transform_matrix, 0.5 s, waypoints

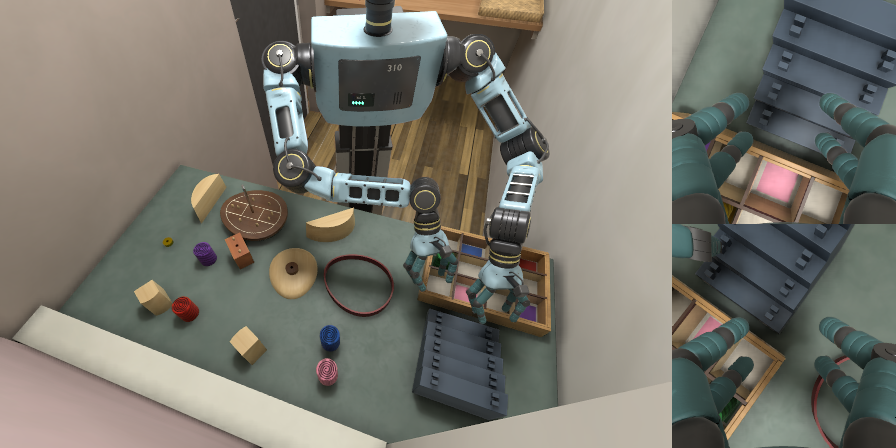R 533 112 1011, 54 14 -83, 25 -97 0, 54, tips 19 -35 131, 19 35 131, -19 35 131, -19 -35 131. L 626 239 1012, 53 0 -85, 0 -100 0, 54, tips 19 35 131, 19 -35 131, -19 -35 131, -19 36 131. Base. Camera 880 -120 1769, -57 0 -82, 4 100 -3
right matrix: 0.805 0.252 0.537 0.533 0.210 -0.968 0.139 0.112 0.555 0.001 -0.832 1.011; gripper: 0.054; thumb: 0.019 -0.035 0.131; index: 0.019 0.035 0.131; middle: -0.019 0.035 0.131; ring: -0.019 -0.035 0.131
left matrix: 0.846 0.001 0.533 0.626 0.001 -1.000 0.000 0.239 0.533 0.001 -0.846 1.012; gripper: 0.054; thumb: 0.019 0.035 0.131; index: 0.019 -0.035 0.131; middle: -0.019 -0.035 0.131; ring: -0.019 0.036 0.131
base: 0.000 0.000 0.000

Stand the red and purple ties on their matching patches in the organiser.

right matrix: 0.804 0.255 0.537 0.532 0.211 -0.967 0.143 0.112 0.556 -0.001 -0.831 1.011; middle: -0.019 0.036 0.131
left matrix: 0.847 0.001 0.532 0.625 0.001 -1.000 0.001 0.238 0.532 -0.001 -0.847 1.012; gripper: 0.055; thumb: 0.019 0.036 0.131; middle: -0.019 -0.036 0.131
base: 0.009 -0.036 -0.235
